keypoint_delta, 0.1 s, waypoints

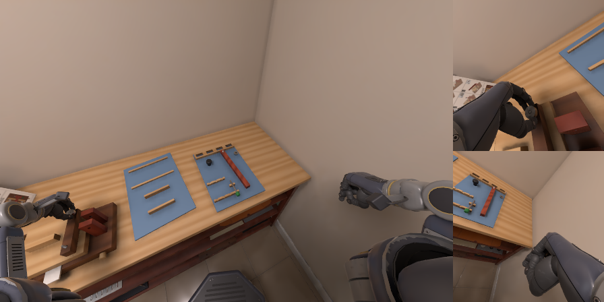R 365 441 224, 0 100 -1, -9 1 100, 0, tips 21 44 80, 17 48 124, 6 44 75, -10 40 66, -22 38 59. L -605 583 236, 1 100 0, 60 0 -80, 19, tips 16 -30 124, 24 -66 125, 6 -64 125, -10 -41 64, -21 -39 58. Base. Camera 702, 0 72 70, 100 0 0

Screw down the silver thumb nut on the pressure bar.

R500500500499499500499499500t500499500i500500500m500500499r500499500l500500500 L499501500482499508520499494t501480493i498511497m499510496r500500497l501500499 B500499499
